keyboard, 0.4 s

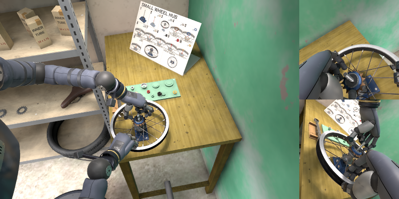R -148 817 434, 13 94 32, 36 -34 87, 8, tips 15 34 124, 21 57 126, 4 58 125, -13 58 121, -28 54 109. L -95 791 545, 1 98 -21, -99 -2 -12, 30, tips 16 -15 107, 16 -78 108, 6 -44 74, -10 -41 65, -21 -39 59. Base. Camera 897, -5 77 63, 100 6 0

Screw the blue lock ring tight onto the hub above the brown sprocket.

R> x8 L> r1 s1 x1
